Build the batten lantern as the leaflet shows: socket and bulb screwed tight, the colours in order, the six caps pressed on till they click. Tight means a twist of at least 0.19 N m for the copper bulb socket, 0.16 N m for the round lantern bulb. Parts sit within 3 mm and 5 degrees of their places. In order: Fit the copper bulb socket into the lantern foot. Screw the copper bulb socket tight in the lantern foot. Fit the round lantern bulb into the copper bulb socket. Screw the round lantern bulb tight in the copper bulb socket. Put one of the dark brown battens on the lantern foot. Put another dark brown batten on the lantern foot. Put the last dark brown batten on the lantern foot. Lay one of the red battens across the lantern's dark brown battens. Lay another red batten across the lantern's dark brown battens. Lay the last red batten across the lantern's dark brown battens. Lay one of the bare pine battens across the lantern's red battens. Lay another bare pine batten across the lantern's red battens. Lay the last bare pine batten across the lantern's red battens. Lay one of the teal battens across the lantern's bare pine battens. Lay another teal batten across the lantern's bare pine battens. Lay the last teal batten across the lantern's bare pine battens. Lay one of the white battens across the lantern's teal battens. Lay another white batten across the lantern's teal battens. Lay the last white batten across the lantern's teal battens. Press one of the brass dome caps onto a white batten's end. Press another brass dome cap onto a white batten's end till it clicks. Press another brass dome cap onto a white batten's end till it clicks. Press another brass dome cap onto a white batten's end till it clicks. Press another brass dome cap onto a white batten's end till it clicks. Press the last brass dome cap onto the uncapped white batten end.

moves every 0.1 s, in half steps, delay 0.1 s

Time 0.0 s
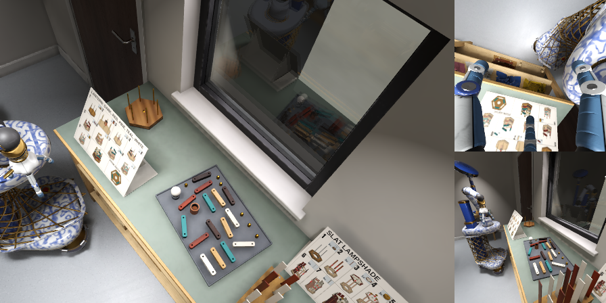C557 R360798389500600500449500586142t500418647i571541647m429541647e284720412

hold
R500494500
R500482500e500482500
R500468500e500464500
R500456500e500456500
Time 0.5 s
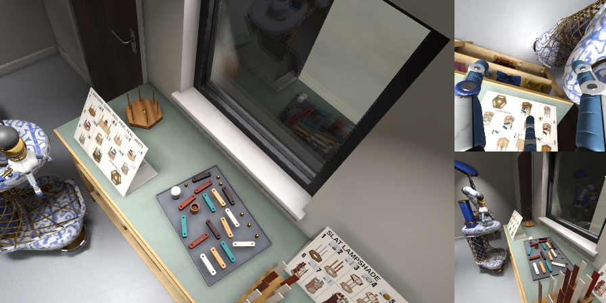C557 R360795389500600500449500586142t500418647i571541647m429541647e283719412

R500446500e498458500
R500450500e498458500
R500458500e500458500
R500460500e502458500
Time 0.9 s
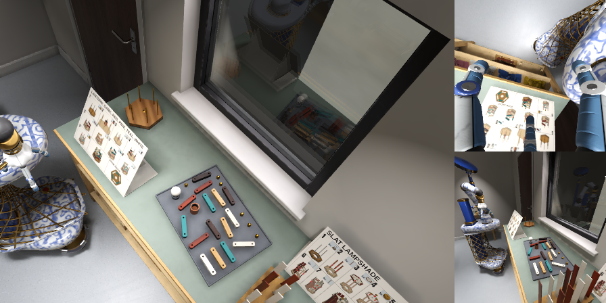C557 R360784389500600500449500586142t500418647i571541647m429541647e283709412

R500460500e502458500
R500468500e502458500
Re502472500
hold
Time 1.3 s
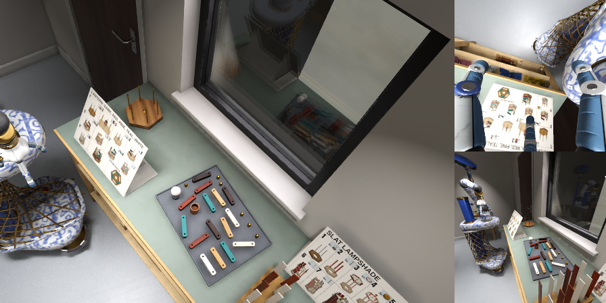C557 R360777389500600500449500586142t500418647i571541647m429541647e283700412

hold
hold
hold
R502498500
B500497501
